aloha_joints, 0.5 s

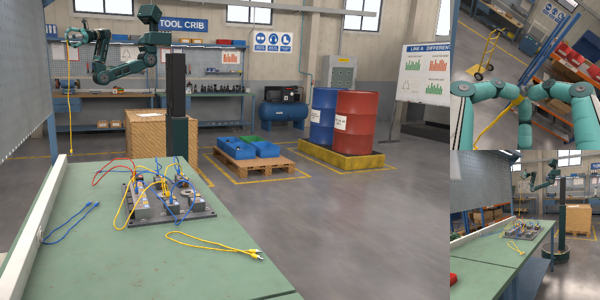R joints -17 64 131 28 -111 103, 578 167 1542, 98 5 -18, 6 -100 1, 11, tips 0 -17 135, 11 7 135, -10 6 135. Torso joints 807. Base. Camera 576 2410 1414, -40 -88 -24, -91 41 2
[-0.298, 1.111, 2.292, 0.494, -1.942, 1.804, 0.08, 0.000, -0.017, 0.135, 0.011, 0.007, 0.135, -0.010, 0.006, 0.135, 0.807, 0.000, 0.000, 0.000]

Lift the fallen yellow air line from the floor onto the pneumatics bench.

[-0.299, 1.113, 2.294, 0.493, -1.946, 1.805, 0.00, 0.000, -0.006, 0.128, 0.006, -0.002, 0.130, -0.009, -0.002, 0.132, 0.816, 0.000, 0.000, 0.000]
